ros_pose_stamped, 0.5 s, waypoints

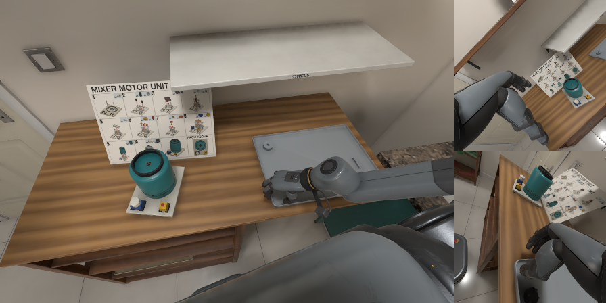R 326 -272 964, -1 0 -100, 71 70 0, 37, tips 17 20 124, 26 73 124, 6 73 124, -13 40 67. L 391 327 1482, 0 1 -100, -94 35 0, 96, tips 17 13 122, 29 -106 123, 6 -107 125, -18 -107 121. Base. Head -20 54. Camera 120 -25 1590, 56 -20 -80, -34 -94 0
right_pose: {position: {x: 0.3261, y: -0.2724, z: 0.9638}, orientation: {x: -0.385, y: -0.923, z: 0.000, w: 0.005}}
right_gripper: {position: 0.0366}
right_thumb: {thumb_x: 0.0166, thumb_y: 0.0201, thumb_z: 0.1238}
right_index: {index_x: 0.0259, index_y: 0.0731, index_z: 0.1244}
right_middle: {middle_x: 0.0056, middle_y: 0.0732, middle_z: 0.1244}
right_ring: {ring_x: -0.0131, ring_y: 0.0403, ring_z: 0.0667}
left_pose: {position: {x: 0.3914, y: 0.3274, z: 1.4822}, orientation: {x: -0.572, y: 0.820, z: 0.003, w: 0.002}}
left_gripper: {position: 0.0960}
left_thumb: {thumb_x: 0.0169, thumb_y: 0.0127, thumb_z: 0.1219}
left_index: {index_x: 0.0291, index_y: -0.1060, index_z: 0.1235}
left_middle: {middle_x: 0.0056, middle_y: -0.1069, middle_z: 0.1246}
left_ring: {ring_x: -0.0180, ring_y: -0.1070, ring_z: 0.1210}
base: {forward: 0.0000, left: 0.0000, turn_left: 0.000}
head: {pan: -0.343, tilt: 0.935}

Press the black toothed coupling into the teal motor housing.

right_pose: {position: {x: 0.3316, y: -0.3646, z: 0.9598}, orientation: {x: -0.386, y: -0.922, z: 0.003, w: 0.005}}
right_gripper: {position: 0.0363}
right_thumb: {thumb_x: 0.0167, thumb_y: 0.0199, thumb_z: 0.1238}
right_index: {index_x: 0.0258, index_y: 0.0729, index_z: 0.1252}
right_middle: {middle_x: 0.0056, middle_y: 0.0730, middle_z: 0.1252}
right_ring: {ring_x: -0.0132, ring_y: 0.0404, ring_z: 0.0665}
left_pose: {position: {x: 0.3910, y: 0.3273, z: 1.4824}, orientation: {x: -0.572, y: 0.820, z: 0.003, w: 0.003}}
